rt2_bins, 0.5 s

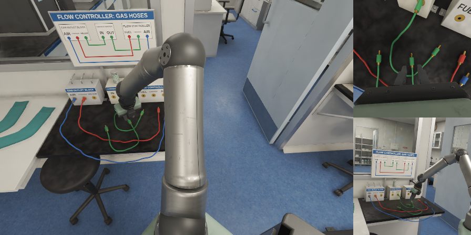R 552 -224 69, 33 -10 -94, -29 -96 0, 28. Base. Camera -17 88 675, 45 -54 -71, -77 -64 0

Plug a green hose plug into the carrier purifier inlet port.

0 142 124 90 129 128 123 189 128 128 128
